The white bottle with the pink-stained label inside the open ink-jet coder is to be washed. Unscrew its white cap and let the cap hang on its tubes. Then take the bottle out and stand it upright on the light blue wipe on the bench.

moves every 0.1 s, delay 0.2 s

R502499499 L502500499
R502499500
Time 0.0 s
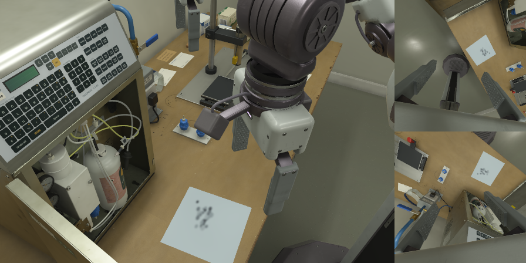C544 R495591423500600500528500404104e554517444 L521590321500600500472500596104e579515295

R502501503500499500500
R502503507499498501500
R502506512499496502500 L502499500
R503509518498494502500
R503512522497492502500
R504516525497491502500e503517528
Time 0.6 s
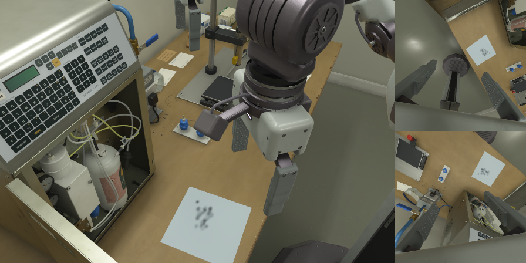C544 R496593427499600499532499405104e556519450 L521590321500600500472500596104e579515295

R505520527497490503500e504521532
R506525528496488504500e508525536
R507529526495487505500e511528538
R508532524495486506500e512533538
R510536520495484507500e513538538
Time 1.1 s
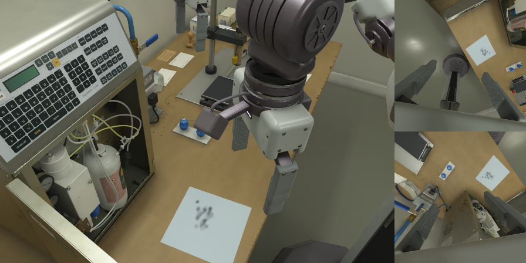C544 R497604441495599491550495413104e561530469 L521590321500600500472500596104e579515295

R511540515494483508500e515543537
R511543508493482509500e517547535
R511544501493482510500e517553531
R512544493493482511500
R511542485493482513500
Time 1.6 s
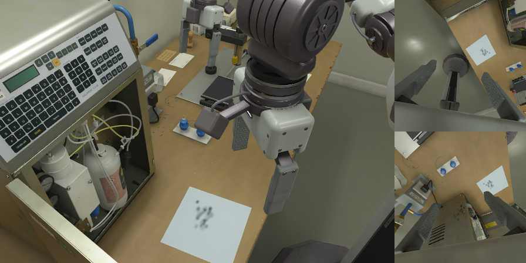C544 R502625450485596477575495434104e571554489 L521589321500600500472500596104e579515295

R511540477493483514500
R510537470493483515500
R508530465493484516500
R508526459493485517500e516562498
R507520456493487517500e514562492
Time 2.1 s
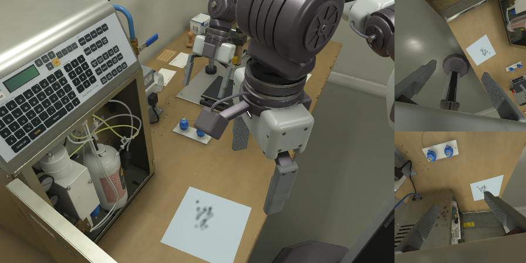C544 R506647439473587458592510461104e581587496 L521589321500600500472500596104e579515295

R506514454494488517500e511559487
R505509454494490517500e511554484 L502500499
R503503456494492516500e509548482
R504499459495493515500e507543480
R504496462496494514500e505539478
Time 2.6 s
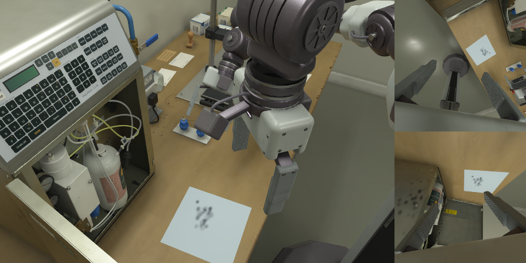C544 R508656416459570442591535479104e587617489 L521590321500600500472500596104e579515295

R503493466496495512500e504533479
R502492471497496510500e503527482
R502493476497497509500e502522484
R502494481498498507500e502517487
R502495488499499504500e500512490
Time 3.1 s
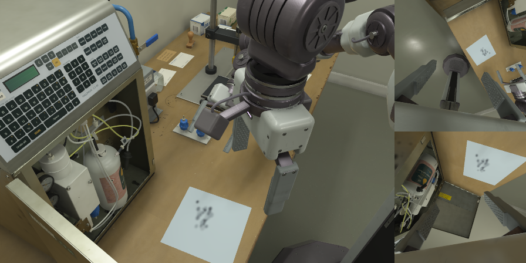C544 R509653396450555433582555485104e590633479 L521590321500600500472500596104e579516295

R502496494499499502500e500506494
Re500502498
hold
hold
hold
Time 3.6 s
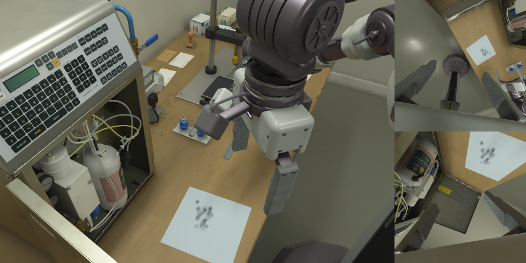C544 R509652393449552431580558485104e590636477 L521590321500600500472500596104e579515295

R502499499
R503499498
hold
hold
hold
hold
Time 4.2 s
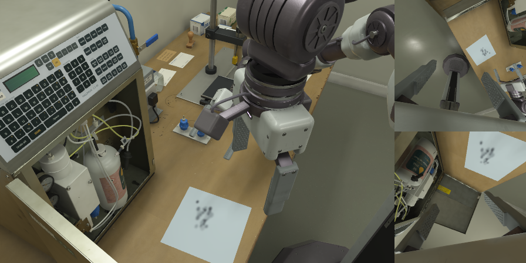C544 R509652393449552431580558485104e590636477 L521590321500600500472500596104e579515295

R499499499500501501500
R495499496501501503500
R490500493502501505500e492503495
R484502491504501506500e487503493
R479503488505501508500e484505489
R475503485507501509500e481507485
R473505483509502510500e478507482
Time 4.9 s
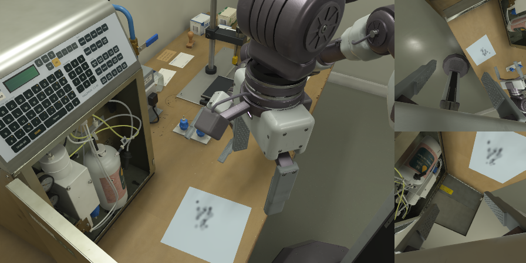C544 R503653390444551434575565486104e586639473 L521590321500600500472500596104e579515295

R470506480511502511500e475507479
R469508478514502511500e472506477
R469509477517501511500e469504474
R469509476520501511500e466501472
R471508477523501511500e465498470
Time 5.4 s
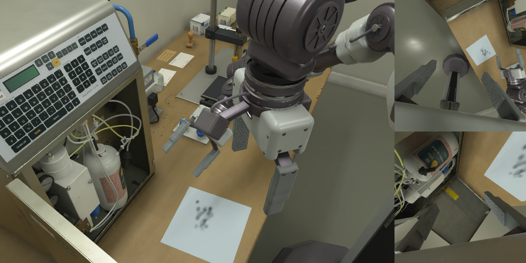C544 R487657380433552446561579499104e572641462 L521590321500600500472500596104e579515295

R473507478526500511500e464494469
R476506481529499510500e464491468
R478504484532499509500e463487467
R481500489533500508500
R483494494535501508500
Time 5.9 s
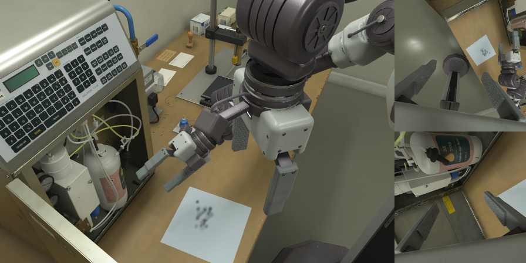C544 R472662370424558471546580538104e554638447 L521590321500600500472500596104e579515295

R485490500534501507500e469477470
R486485505534502506500e473478471
R489482508533503505500e476477473
R490477510531504505500
R493477512528504504500
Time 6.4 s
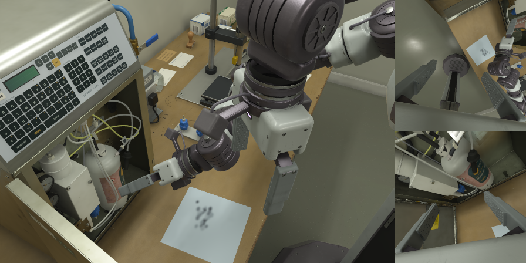C544 R462656370416553513540543581104e537625433 L521590321500600500472500596104e579515295

R494475513524505504500
R496476513521505503500e487480484
R497477511517505502500e489481486
R499481510513505502500
R500486507510504502500
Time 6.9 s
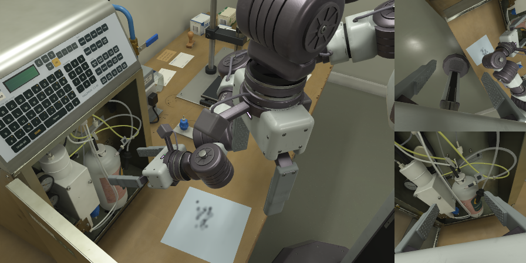C544 R458646376416538538545510589104e529614424 L521590321500600500472500596104e579515295

R501492503506502501500
R501496501
hold
hold
hold
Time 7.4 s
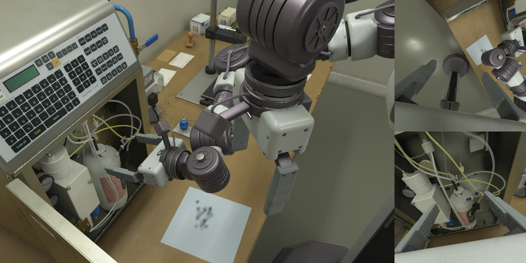C544 R458641378417531547549500587104e528611423 L521590321500600500472500596104e579515295

R501498498500500500460
R500498497500500500460
R497499499499500501460
R495501502500500501460
R494502505500500500460
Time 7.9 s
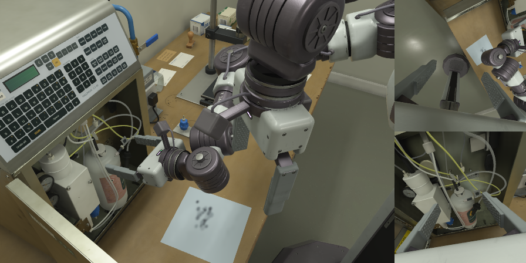C544 R457641378417531546549500587087e528611422 L521590321500600500472500596104e579515295

R494502505500500500460
R494502505500500500460
R494502504500500500466
R493502504
R492502504
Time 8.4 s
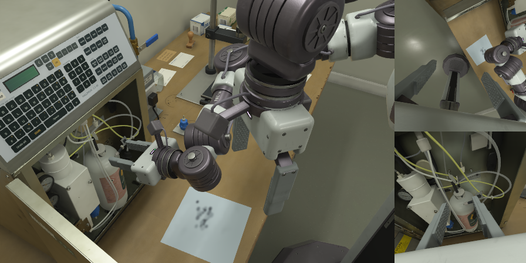C544 R453642380417531547549500587043e528611423 L521590321500600500472500596104e579515295

R490503506
R489503506500500500517
R488504506500501500500
R487504505500503500500
R487504504500506500500
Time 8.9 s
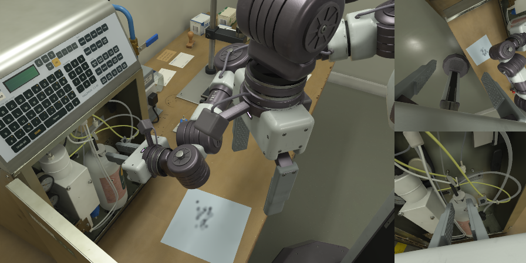C544 R447645384418531547550500587033e528611423 L521590321500600500472500596104e579515295

R487503505500509500500
R488503505500510500500
R490503507500511500500
R493502507500512500500
R495501507500512500500
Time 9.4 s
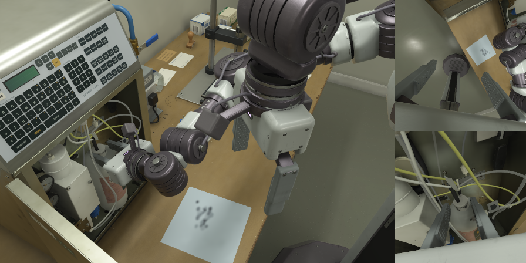C544 R439647387426531560563500578043e527612411 L521590320500600500472500596104e579515295

hold
R500499503500503500500
R500499502
R500499502500500500460
R500499501500500500460
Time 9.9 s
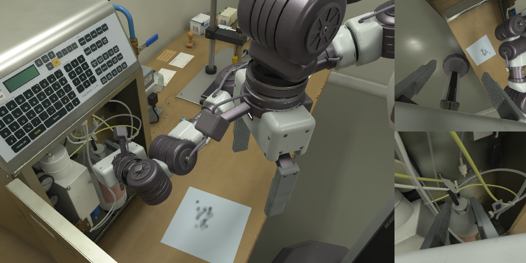C544 R438648388433531568571500570043e528611402 L521590320500600500472500596104e579515295

R500499502500500500460
R501499501500500500463
hold
hold
hold
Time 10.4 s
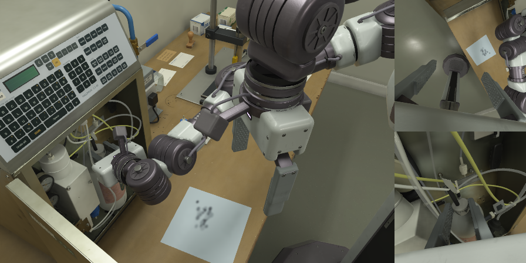C544 R438648388433531567571500570034e528611403 L521590320500600500472500596104e579515295

hold
hold
hold
hold
hold
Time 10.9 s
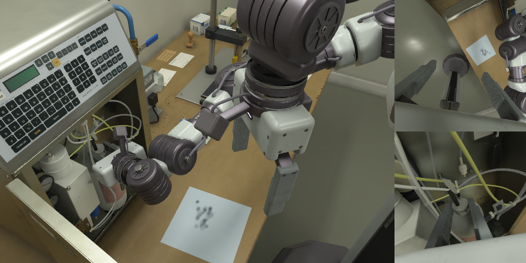C544 R438648388433531567571500570033e528611403 L521590320500600500472500596104e579515295

R496502502
R492506503499500499500
R489508504
R486511504498498499500
R485511504498491499500
R485511503498482499500
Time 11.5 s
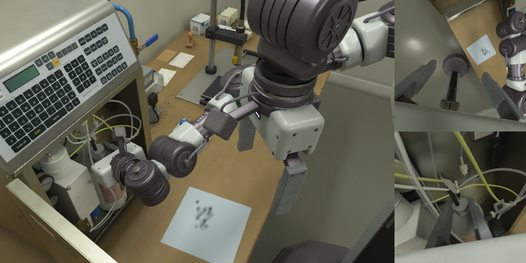C544 R437648388434531568572500570033e529611397 L524589320499600500472500596104e579515295

R484511503498477499500
R484511503498476499500
R485511503499477499500e501499545
R486511503499478499500
R487512503499479499500
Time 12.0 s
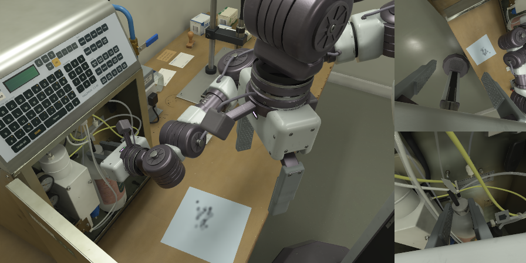C544 R436648386415532543545500589033e527611421 L523589320499600500472500596104e578516296

R489512504500479499500
R490512504500479499500
R491512504500481498500
R497508506501489499500
R503503507501496500500
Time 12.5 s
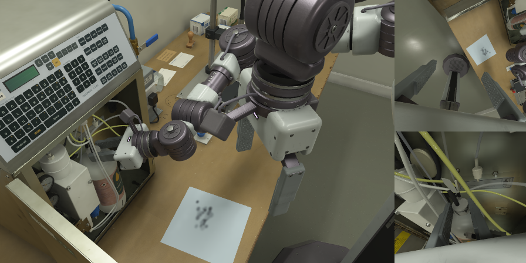C544 R435648385405532508509502600033e529605439 L523589320499600500472500596104e578516295

R505497505502500502500
R506491505502502504500
R506490505502510503500
R504490505502520503500
R504492504501530503500
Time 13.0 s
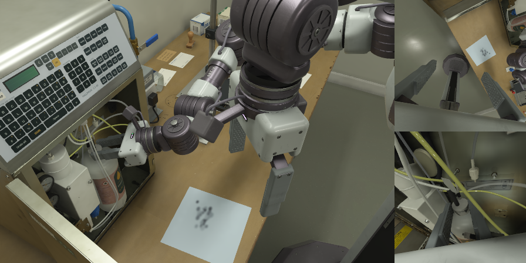C544 R436647387405530512513501599033e529603441 L520590321500600500472500596104e579515295

R504494502500537503500
R503495500500537502500
R503497499500532501500
R501503501498520499500
R497510501497507498500
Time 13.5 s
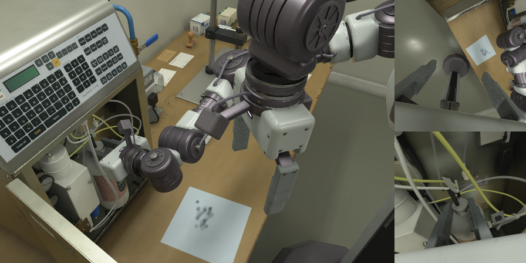C544 R437646389429528564567500574033e527611407 L521590320500600500472500596104e579515295

R493512502497500498500
R490513503498498498500
R488513502499492497500
R488513501499484497500
R488513501499478498500 L494502502
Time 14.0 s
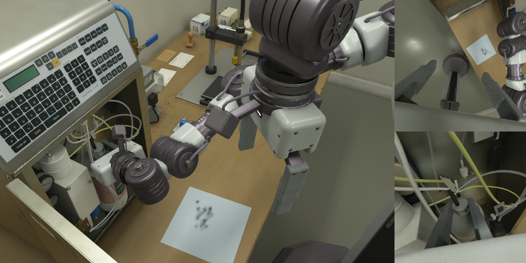C544 R437647388432531566570501572033e528612401 L523589320499600500472500596104e578516295

R488513501499477498500 L495501503
R488513502499478498500
R488513501500478498500
R489513501500478498500e505499539
R489513501500479498500 L496501501
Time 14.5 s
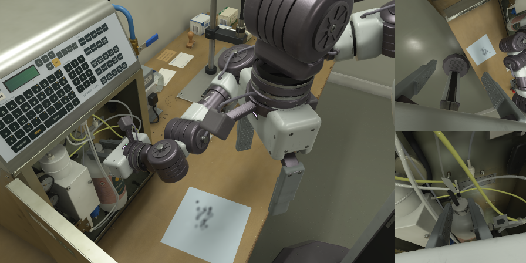C544 R436647387413531537539501592033e528610425 L523589320499600500472500596104e578516295

R489513502500479498500
R490512502500480498500
R495510503501486499500
R500506504
R502500504501498501500
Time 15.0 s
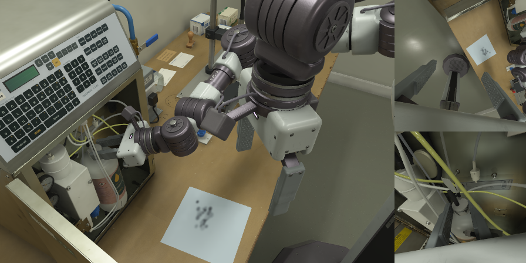C544 R435647385405531506507502600033e531607442 L522589320500600500472500596104e578516295

R504494503502499504500
R504492503502499509500
R503490502501500513500
R503491502501500512500
R503493502501501508500 L504499499
